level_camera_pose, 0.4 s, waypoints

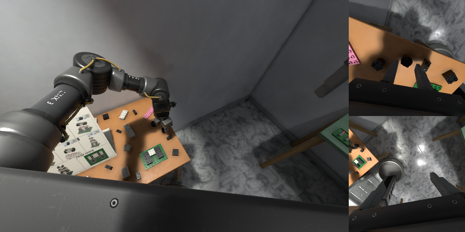R 381 217 213, 0 100 0, 100 0 8, 110. L -59 689 378, 0 100 -1, 59 0 -81, 40. Camera 738, 0 83 55, 100 0 0
R595554303500600500600500508110 L485672345500600499559500419040

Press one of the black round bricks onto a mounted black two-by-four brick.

L485676345501600501568500426040
